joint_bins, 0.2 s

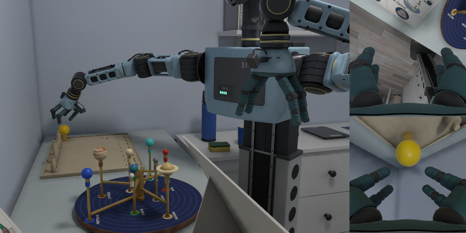R joints 82 96 -101 54 83 -47 -55, 306 -850 110, 19 -51 -84, 93 36 0, 54, tips 19 -35 118, 19 35 118, -19 35 118, -19 -35 118. L joints 113 69 -85 120 -69 109 -35, 371 261 307, 0 0 -100, 0 -100 0, 112, tips 19 66 131, 19 -66 131, -19 -66 131, -19 66 131. Torso joints 722. Base. Camera 1007 615 448, -69 -70 -21, -71 70 0

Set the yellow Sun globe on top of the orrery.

117 118 112 118 147 147 128 124 128 128 128 128 128 128 128 128 128 128 128 128 128 128 128 128 128 128 128 255 128 128 128 128 128 128 128 128 128 128 128 128 128 128 128 128
